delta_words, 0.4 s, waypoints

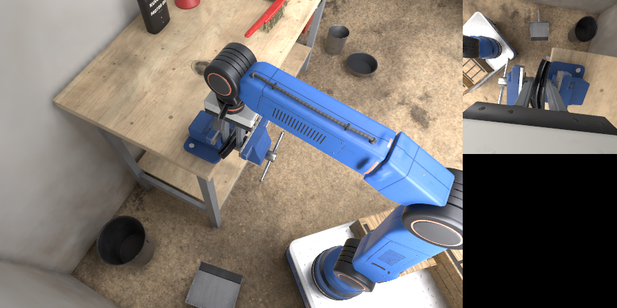R -14 726 437, -1 100 0, -88 -1 47, 33. Camera 825, -2 88 47, 100 3 0

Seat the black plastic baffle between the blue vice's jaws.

R down 25 tipaway 0 close 10
